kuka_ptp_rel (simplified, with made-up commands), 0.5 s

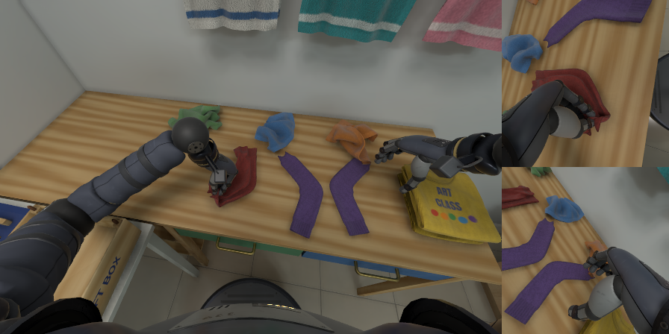R joints 74 98 -77 136 72 -53 30, 396 -335 953, 0 0 -100, 97 26 0, 72, tips 15 3 125, 21 90 125, 4 90 125, -12 91 122, -27 93 108. L joints 43 30 -53 116 54 -99 9, 414 94 838, -23 32 -92, -52 76 39, 0, tips 15 -39 125, 23 -51 126, 3 -49 125, -13 -47 122, -28 -49 110. Torso joints 656. Base. Head 0 54. Camera 123 0 1357, 58 0 -81, 0 -100 0

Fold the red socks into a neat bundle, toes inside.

R: PTP_REL {A1 -0.06, A2 -0.03, A3 -0.08, A4 -0.12, A5 -0.03, A6 0.12, A7 -0.07}
R: GRIP(71.6)
L: PTP_REL {A1 3.87, A2 -3.57, A3 -3.18, A4 -5.01, A5 0.84, A6 -3.79, A7 2.24}
